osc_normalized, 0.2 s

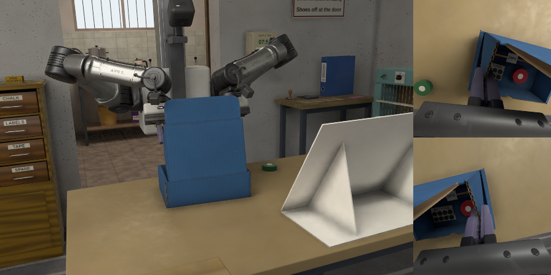R 586 -154 176, 39 -3 -92, -9 -100 -1, 2. L 596 64 176, 40 -1 -92, 1 -100 1, 2. Base. Camera 1599 -323 431, -93 27 -24, 29 96 -3

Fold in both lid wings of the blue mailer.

[-0.121, 0.008, -0.143, -0.011, -0.353, -0.026, 1.00, -0.117, 0.003, -0.144, -0.016, -0.359, 0.025, 1.00, 0.000, 0.000, 0.000]
